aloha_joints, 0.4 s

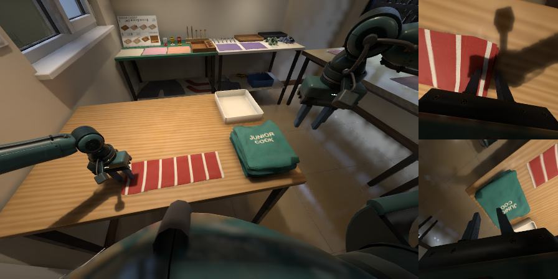R joints 130 75 -115 121 -79 93 -116, 375 -332 1052, 9 -1 -100, 35 94 3, 36. L joints 82 53 -106 100 84 -66 48, 446 247 814, 0 -8 -100, 1 100 -8, 33. Torso joints 388. Base. Head -10 46. Camera 108 -14 1317, 68 -12 -72, -17 -99 0
[1.431, 0.923, -1.841, 1.751, 1.467, -1.149, 0.833, 0.30, 2.261, 1.311, -2.006, 2.104, -1.371, 1.630, -2.019, 0.33, 0.388, 0.000, 0.000, 0.000, -0.173, 0.804]

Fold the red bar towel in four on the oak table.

[1.420, 0.912, -1.838, 1.752, 1.463, -1.133, 0.847, 0.19, 2.261, 1.309, -2.006, 2.101, -1.370, 1.630, -2.020, 0.33, 0.388, 0.000, 0.000, 0.000, -0.174, 0.805]
